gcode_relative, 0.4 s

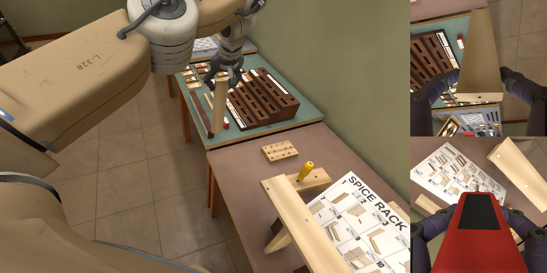R 335 -260 533, -1 0 -100, 0 100 0, 34, tips 0 -27 145, 0 24 146. L 592 283 412, 27 23 -94, -65 76 0, 40, tips 0 30 146, 0 -26 146. Base. Camera 85 40 788, 57 35 -74, 52 -86 0

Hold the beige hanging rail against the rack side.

T1 G91 G1 X-0.3 Y0.1 Z0.1 A0.0 B0.0 C0.0 S19.4
T2 G91 G1 X-0.3 Y0.1 Z0.1 A0.0 B0.0 C0.0 S25.6
T2 M100 (thumb) 0.0 -0.9 -0.3
T2 M100 (index) 0.0 -0.6 1.2
M100 (base) -1.8 3.9 6.0
